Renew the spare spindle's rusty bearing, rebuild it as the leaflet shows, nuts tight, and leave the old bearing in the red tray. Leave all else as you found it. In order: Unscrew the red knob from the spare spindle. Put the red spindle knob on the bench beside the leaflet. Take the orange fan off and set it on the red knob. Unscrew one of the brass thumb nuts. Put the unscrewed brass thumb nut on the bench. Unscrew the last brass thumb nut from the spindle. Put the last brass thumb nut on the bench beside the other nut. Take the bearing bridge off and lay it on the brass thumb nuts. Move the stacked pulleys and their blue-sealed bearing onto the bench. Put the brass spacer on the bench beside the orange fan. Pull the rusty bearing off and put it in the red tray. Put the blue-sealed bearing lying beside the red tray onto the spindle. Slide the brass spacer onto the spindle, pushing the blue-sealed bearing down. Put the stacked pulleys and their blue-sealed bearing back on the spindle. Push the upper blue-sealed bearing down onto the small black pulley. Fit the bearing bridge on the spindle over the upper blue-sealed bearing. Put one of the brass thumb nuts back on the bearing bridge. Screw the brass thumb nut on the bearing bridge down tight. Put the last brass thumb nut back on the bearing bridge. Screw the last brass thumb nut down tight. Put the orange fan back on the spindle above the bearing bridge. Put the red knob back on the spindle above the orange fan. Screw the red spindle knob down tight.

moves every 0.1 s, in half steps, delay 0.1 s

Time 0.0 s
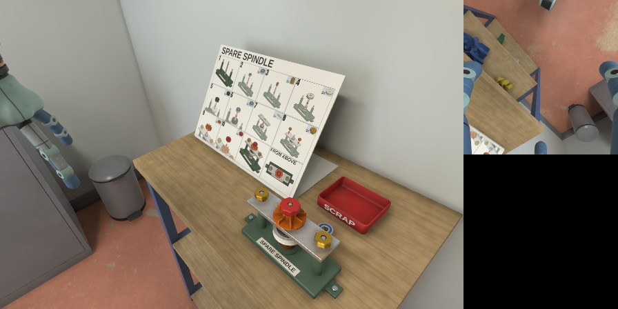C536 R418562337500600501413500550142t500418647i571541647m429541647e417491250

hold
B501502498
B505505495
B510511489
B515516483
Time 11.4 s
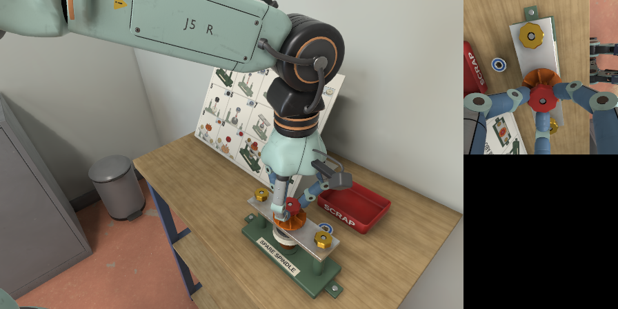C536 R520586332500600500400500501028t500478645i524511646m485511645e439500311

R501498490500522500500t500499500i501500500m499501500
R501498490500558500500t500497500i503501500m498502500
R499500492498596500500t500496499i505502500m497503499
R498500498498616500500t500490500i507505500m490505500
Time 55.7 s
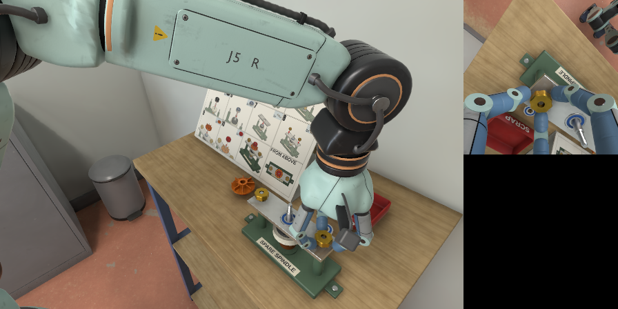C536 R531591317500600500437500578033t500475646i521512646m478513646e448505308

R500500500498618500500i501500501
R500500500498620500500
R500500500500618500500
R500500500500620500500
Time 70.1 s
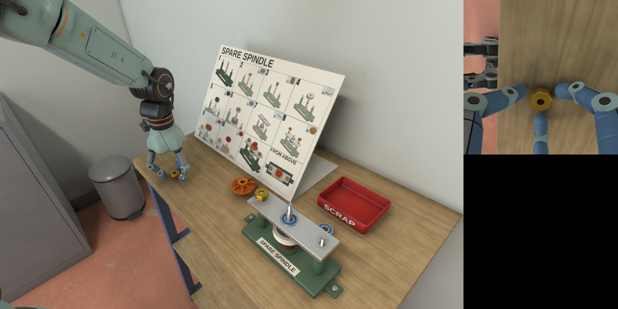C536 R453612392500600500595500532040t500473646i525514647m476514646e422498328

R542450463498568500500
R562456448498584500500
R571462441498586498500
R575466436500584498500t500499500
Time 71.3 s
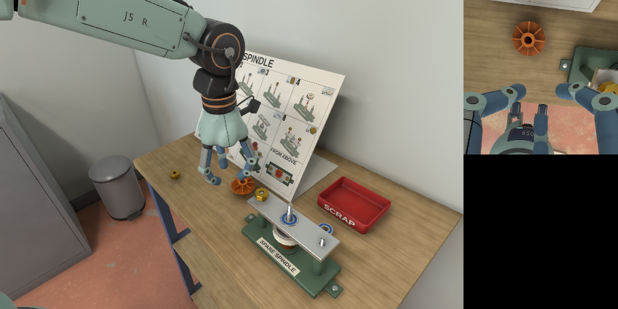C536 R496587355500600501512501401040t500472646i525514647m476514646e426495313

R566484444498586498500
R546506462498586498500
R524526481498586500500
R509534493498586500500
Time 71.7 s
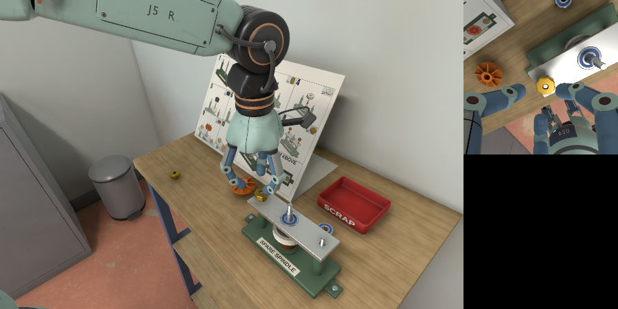C536 R508586344500600501450500413040t500472646i525514647m476514646e432497313

R502534498498580498500
R500520500498548498500
hold
hold
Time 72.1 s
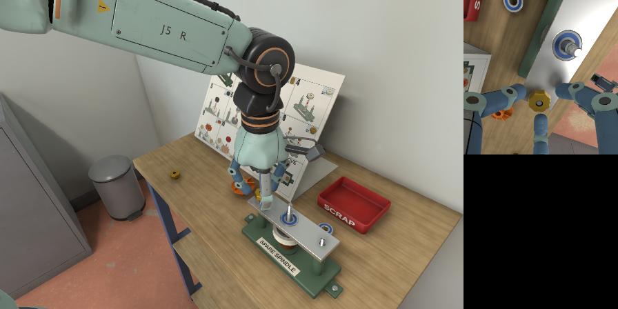C536 R509591344500600500417500445040t500472646i525514647m476514646e433498314

R498500500500500500500
hold
R500500500500498500500t500505500i494497499m504497500
R500500500500492500500t500511500i489494499m510494500
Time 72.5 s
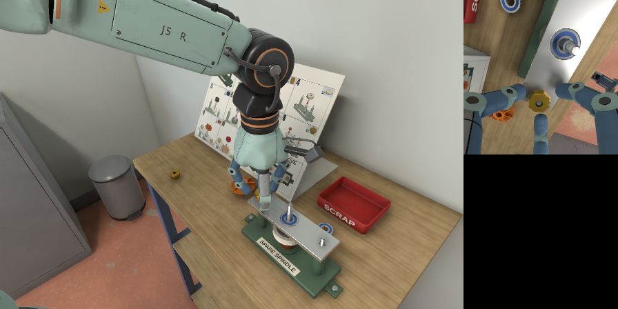C536 R508591344500600500417500445039t500472646i524514647m476514646e433498314

R500500500500478500500t500511501i489494500
R500498502500440500500t500511500i491494500m510494500
R500500502502404500500t500501498i499499498m501499498
R500500500502386500500t500506495i493495494m508497494
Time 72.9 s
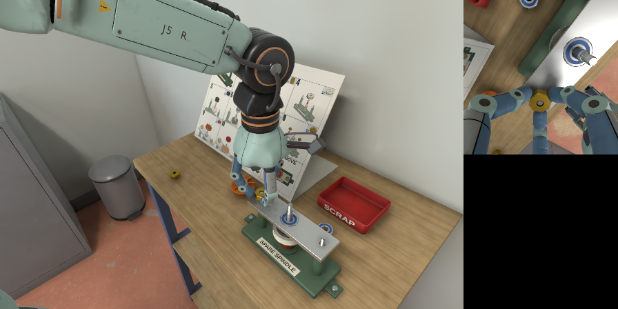C536 R509591344500600500446500416023t500480648i516511648m482508648e433498314

R500500500502380500500t500510493i487489489m515495490
R502500500500380500500t500511494m515495492
R500498502500380500500i488488492
R500498502502380502500
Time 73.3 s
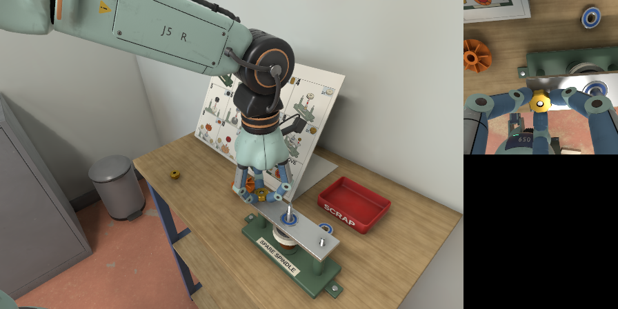C536 R509592344500600500532500405021t500481645i515511645m485509645e433498314

R500498502502382502500
R500498502502380500500
R500498502502378500500
R498498502502382500500
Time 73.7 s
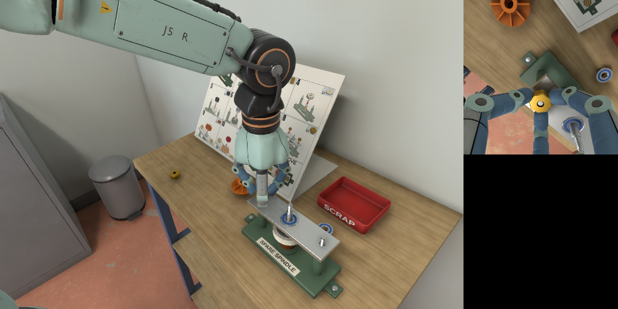C536 R509591344500600500593500464021t500481645i515511645m485509645e434498314

R498498502502382500500
R498498500502380500500
R498498500500380500500i489487492
R498498500500384500500
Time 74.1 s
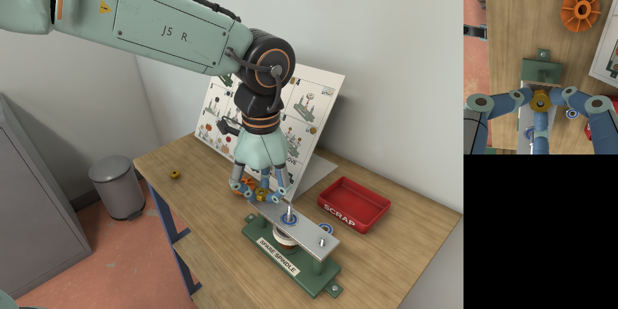C536 R509591344500600500587500550021t500481645i515511645m485509645e433498314

R498498500500382502500
R498498500500380502500
R496498500502378502500
R496498499502380500500
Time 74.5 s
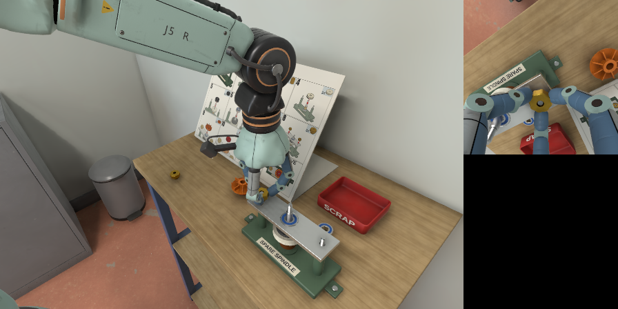C536 R509591344500600500516500599021t500481645i516510645m485509644e434498314

R498498498502382500500
R498498498500384500500
R498498498500380500500
R498498498500380500500
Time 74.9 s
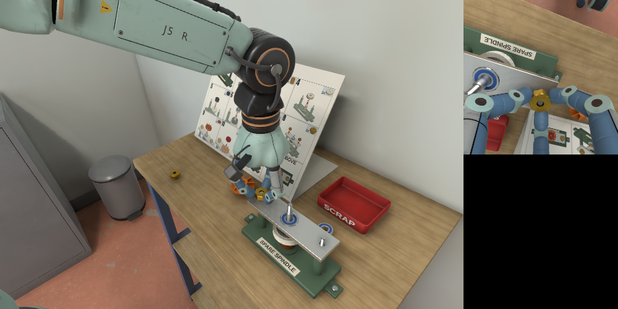C536 R509591345500600500433500574021t500480645i516510645m485509644e434498314

R500498496502384500500i488487492m511494494
R500498496502380500500
R500498498500388500500
R502498498500430500500
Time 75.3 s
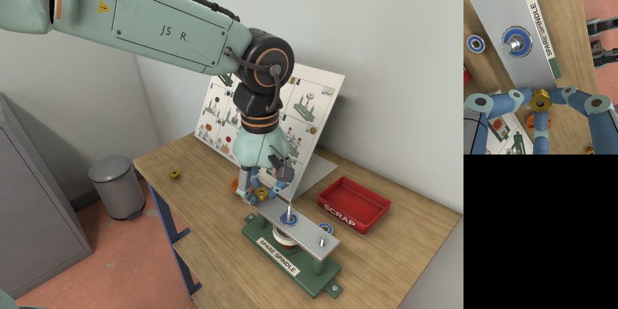C536 R508591344500600500400500498021t500480645i516510645m485509644e433498314

R502498498500474500500
hold
hold
R502498498500510500500t500508497i490491494m509495496
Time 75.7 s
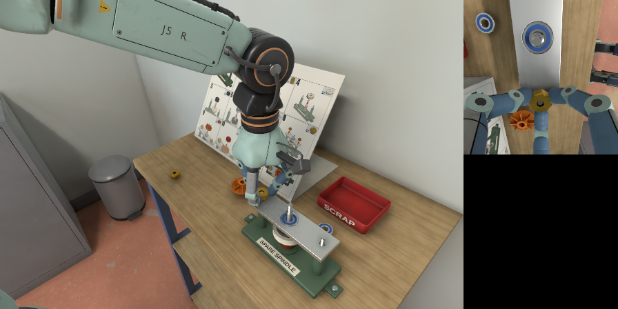C536 R508591344500600500401500486021t500480645i516510645m485509644e433498314

R502498498500524500500t500503499i497497498m503498499
R502498498498560500500t500499500i501501500m499500500
R502498498498598500500t500497500i503502500m497501500
R502500498498618500500t500497500
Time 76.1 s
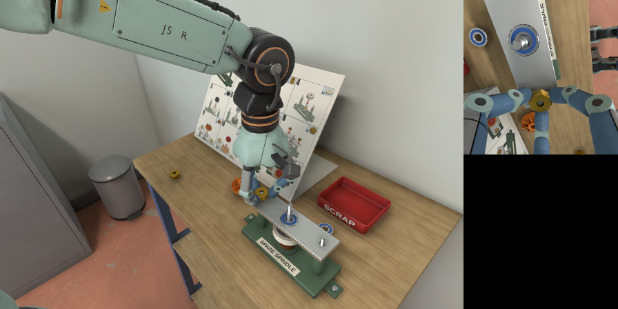C536 R509591344500600500404500528025t500479645i517510645m483511645e434498314

R500500500498622500500
R500500500498618500500
R500500500498618500500
R500500500500620498500
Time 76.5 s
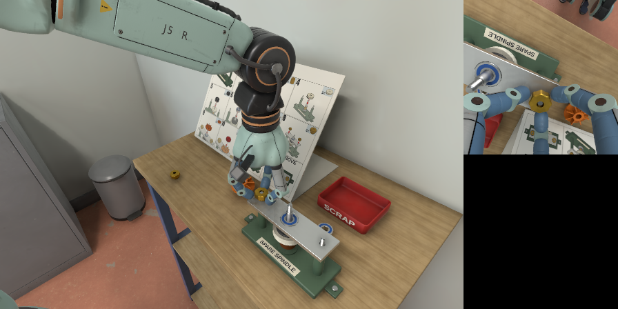C536 R509591344500600500462500592028t500477645i519511645m482511645e434498314

R500500500500620498500
R500500500498620500500t500499500i501501500m498501500
R500500500498618502500i502501501m497501501
R500500500498620500500m497501501
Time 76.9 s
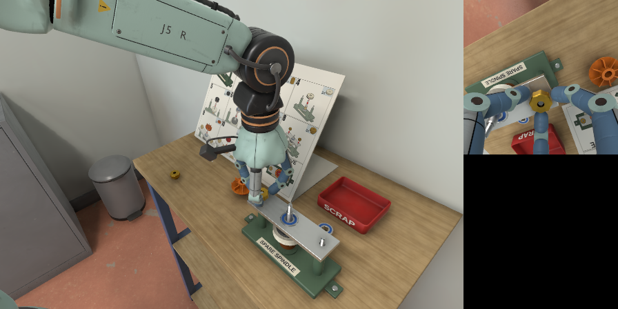C536 R509591344500600500547500588030t500476646i520512645m481512645e434498314

R500500500500620500500t500498501i502501501
R500500500500618500500i502501501m498501501
R500500500498620500500t500498501
R500500500498620500500
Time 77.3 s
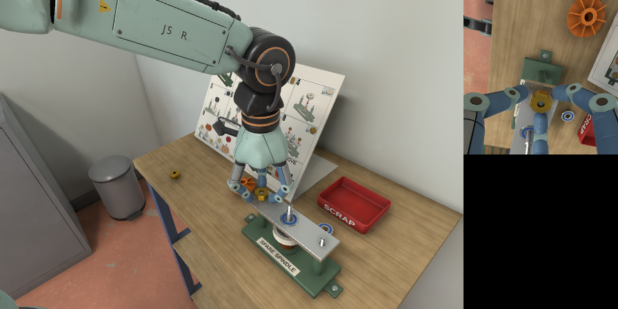C536 R509591344500600500598500519034t500474646i522513647m478513646e434498314

R500500500498620500500i501500500
R500500500498620500500
R500500500498618498500
R500500500498618498500
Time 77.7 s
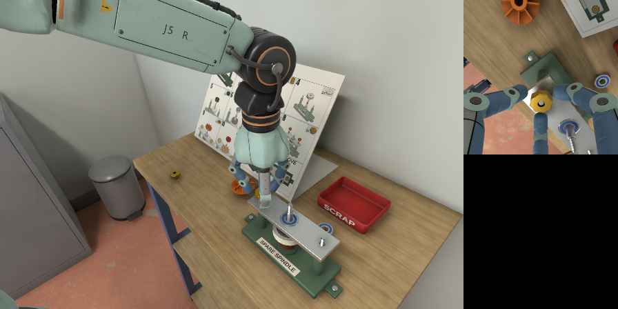C536 R509591344500600500577500436035t500474647i523513647m478513647e434498314

R500500500500618500500
R500500500500618500500
R500500500498618500500
R500500500498620500500
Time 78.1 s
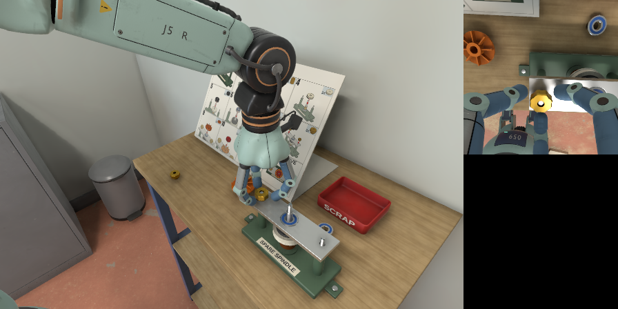C536 R509591344499600500499500400035t500474647i523513647m478513647e434498314

R500500500498620498500
R500500500498616498500
R500500500498610500500
R500500500500572500500
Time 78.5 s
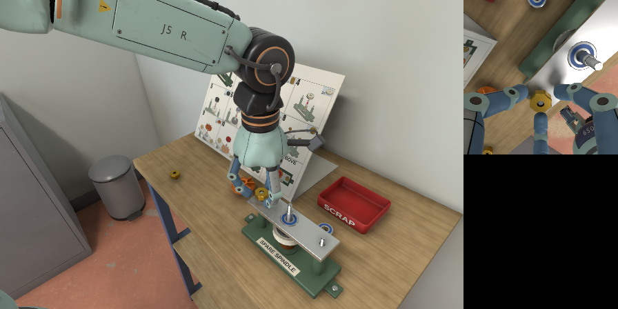C536 R509591344500600500423500436035t500474647i523513647m478513647e434498314

hold
R500500500500504500500
hold
R500500500
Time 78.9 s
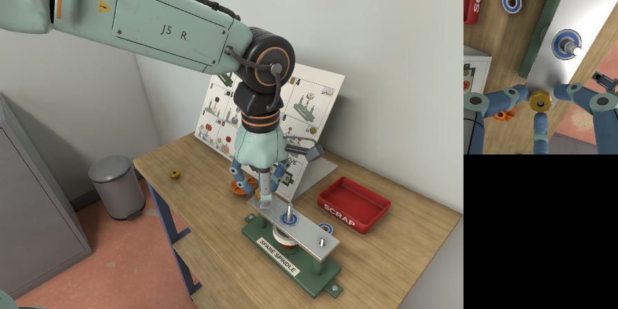C536 R509591344500600500416500445035t500474647i523513647m478513647e434498314

R500500500500498500500t500506500i495497500m505497500
R500500500500492500500t500512500i490494500m510494500
R500500500500478500500t500512500i490494500m510494500
R500500500500440500500t500502499i496498499m504498499
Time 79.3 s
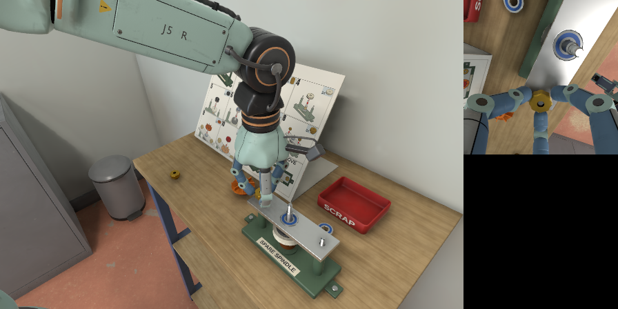C536 R509591344500600500421500439023t500481648i517510648m483510648e434498314

R500500500500404500500t500505496i493495495m508495495
R500502500502386500500t500510493i487491491m515492490
R500500500502380500500t500514493i484489490m518491489
R500498500502382500500t500513494i485490491
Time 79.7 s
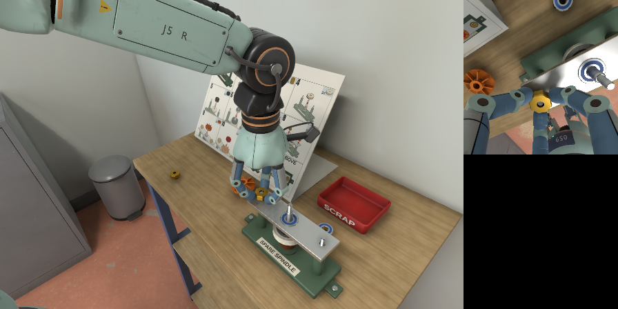C536 R509591344500600500488500401021t500481646i516510646m484509646e433498314

R500498500500382500500m516492491
R500498500500380500500m516491491
R500498500502380502500
R500498500502382502500
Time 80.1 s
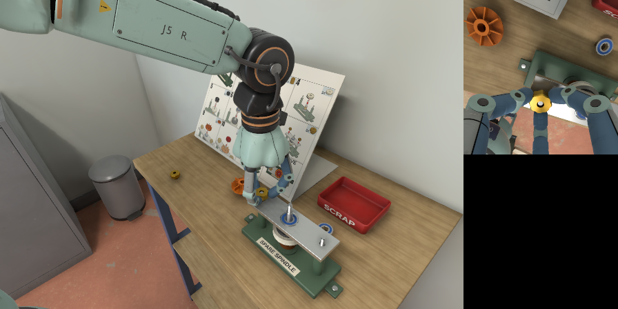C536 R509591344500600500569500427021t500481646i516510646m484509646e434498314

R500498500502380500500
R498498500502380500500
R498498500500380500500i486489491
R500498500500382500500
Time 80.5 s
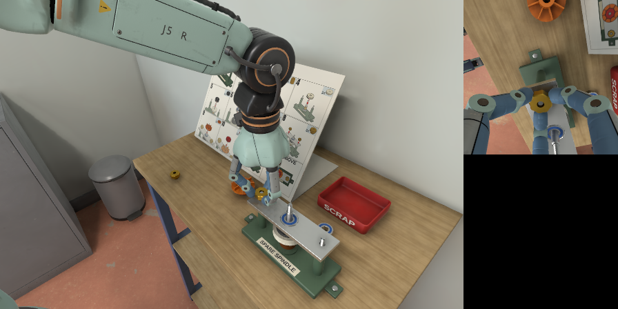C536 R509591344500600500600500508021t500482646i516510646m484509646e433498314

R498498500502380502500
R498498500502382502500
R500498500500382500500
R498498500500382500500
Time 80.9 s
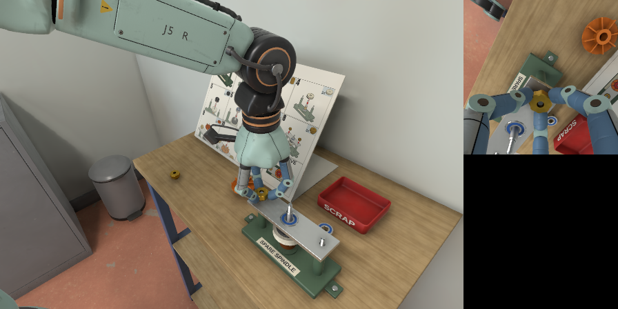C536 R509591344500600500557500582021t500481646i516510646m484509646e434498314

R498498500502382500500
R500498498502382500500
R500498498502378500500i487488491
R500498500500380500500
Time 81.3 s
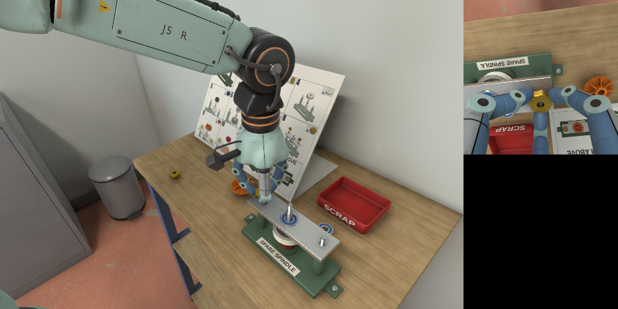C536 R509591344500600500473500596021t500481646i516510646m484509646e433498314

R500498500500380500500
R500498498500380500500
R500498498502380502500
R500498500502380502500
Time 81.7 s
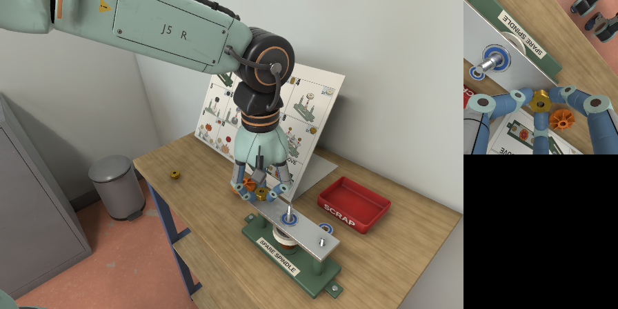C536 R509591344500600500408500539021t500481646i516509646m484509646e434498314

R500498500502392500500
R500498500500432498500
R500498500500474500500
hold
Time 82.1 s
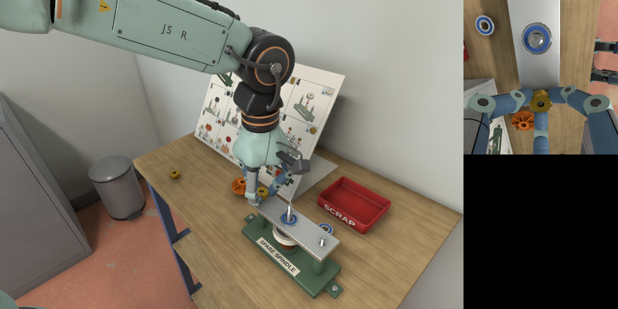C536 R509591344500600500401500487021t500481646i516509646m484509646e434498314

Rm515490491
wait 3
R500496500
hold
hold
R500496500500508500500t500510496i489492494m511492494
R500496500500522500500t500503499i496497498m504497498
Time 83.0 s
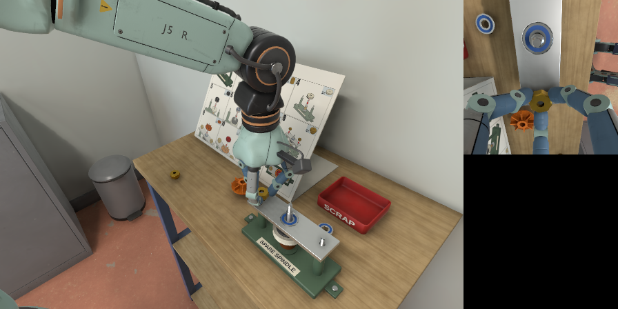C536 R509591344500600500401500488021t500481646i517509646m484509646e434498314

R500496500500560500500t500499500i501501500m499500500
R500498498498598500500t500497500i502502500m497501500
R500498498498614500500t500495500i504503500m495502500
R500500500498620500500t500494500i505503500m494503500
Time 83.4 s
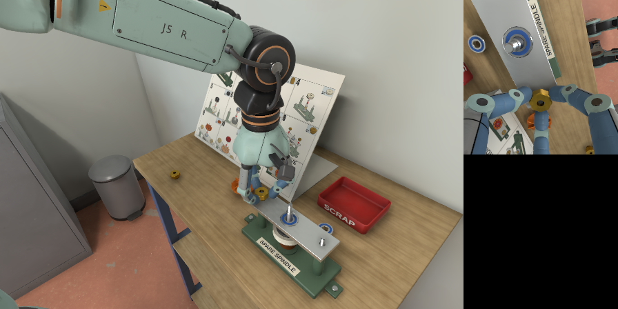C536 R509591344500600500408500539026t500478646i518510646m482511646e433498314

R500500500498620500500
R500500500498616500500t500498500i502502500m497501500
R500500500498618500500
R500500500498620500500
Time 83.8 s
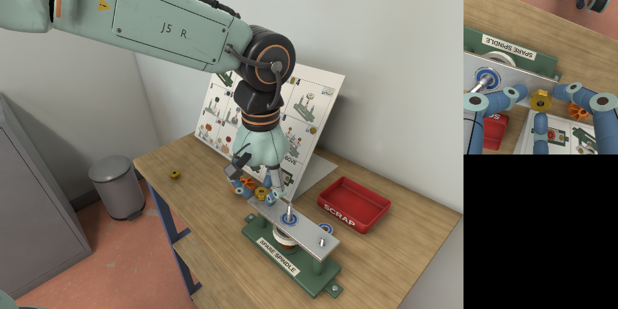C536 R509590344500600500471500596036t500473646i523513646m477513646e433498314

R500502500498620500500
R500502500498618500500
R500500500500618500500
R500500500500620498500
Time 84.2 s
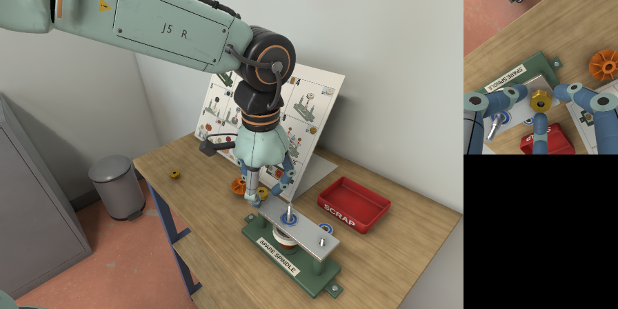C536 R509591344499600500557500582036t500474646i523513646m477513646e433498314

R500500500498620500500
R500500500498618500500
R500500500498620500500
R500500500498618500500
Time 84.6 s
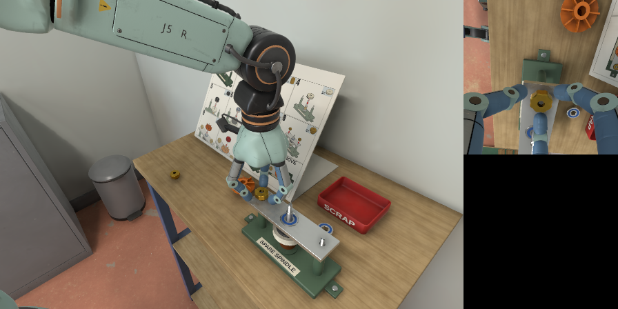C536 R509591344500600500600500508036t500474646i523513646m477513646e433498314

R500500500500620500500
R500500500500618498500
R500500500498618498500
R500500500498620500500
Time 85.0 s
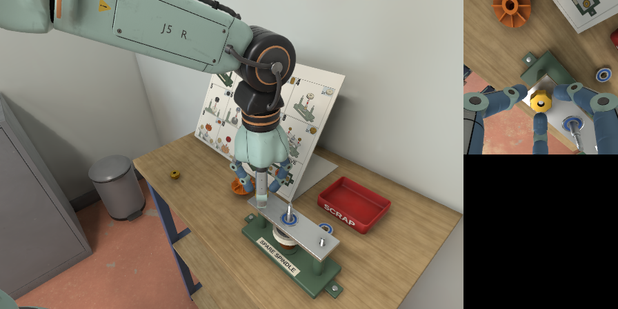C536 R509591344500600500569500428036t500474646i523513646m477513646e433498314

R500500500498618500500
R500500500498618500500
R500500500500620500500
R500500500500620498500
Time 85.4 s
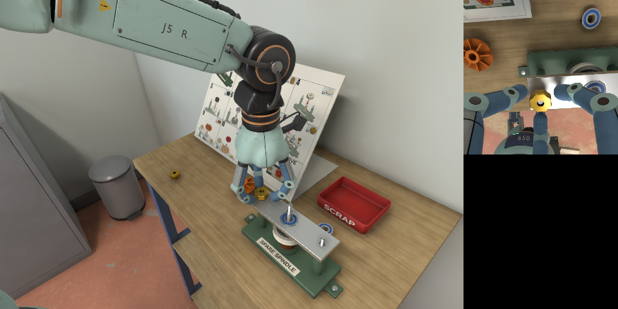C536 R509591344500600500488500401036t500474646i523513646m477513646e434498314

R500500500498620500500
R500500500498612500500
R500500500498572500500
hold
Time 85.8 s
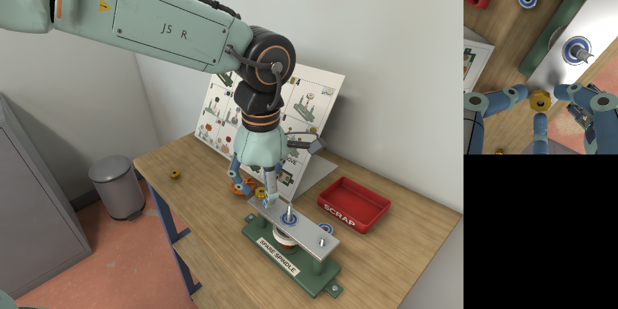C536 R509591344500600500419500442036t500474646i523513646m477513646e433498314

hold
hold
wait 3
R500502500
hold
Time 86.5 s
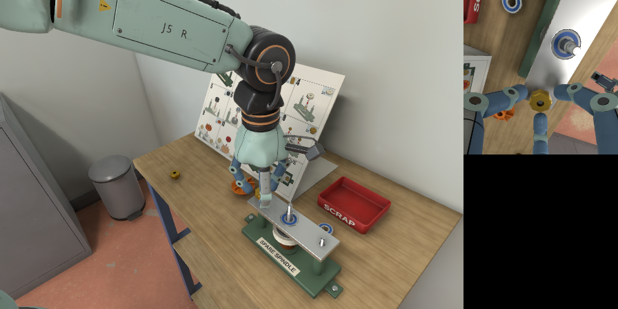C536 R509591344500600500417500445036t500474646i523513646m477513646e434498314

hold
hold
R500500500500494500500t500512500i491494500m510495500
R500500500502478500500
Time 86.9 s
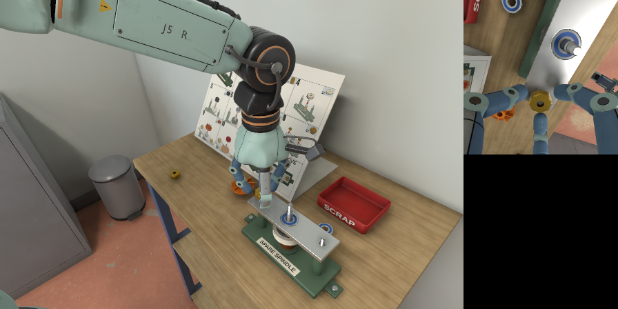C536 R509591344500600500418500443033t500475647i522513646m478512646e434498314

R500500500502440500500t500511500i490494500m510495500
R500500500500404500500t500501498i498499498m502499498
R500500500500386500500t500507495i492495494m509495494
R500500500502380500500t500512493i486491490m516491490
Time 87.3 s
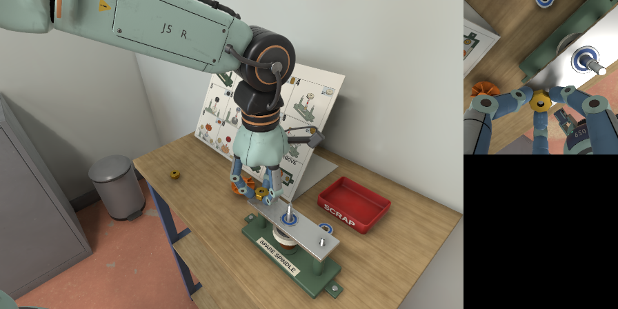C536 R509591344500600500467500406023t500481647i517510646m483510646e434498314

R500500500502382500500t500513494i485490491
R500498500502380500500t500512494i487490492
R500498500502382500500
R500498500502382500500
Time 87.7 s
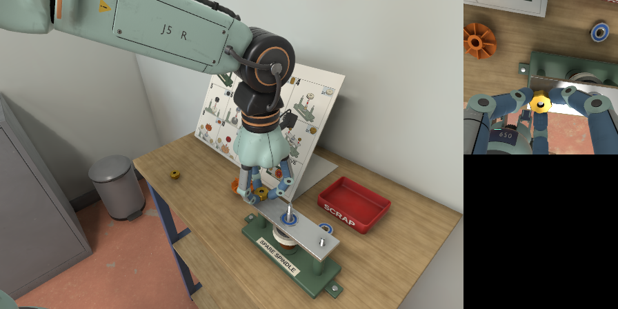C536 R509591344500600500551500414021t500482646i516510645m484509646e433498314

R500498500500380500500
R500498500500380500500
R500498500502380500500
R500498500502382502500
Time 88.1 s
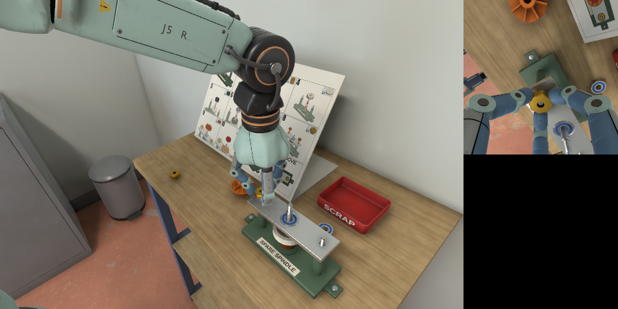C536 R509591344500600500599500485021t500482646i516510645m484509646e433498314

R500498500500380500500i488489492
R500498500500380500500
R498496500502382500500
R498498500502382502500
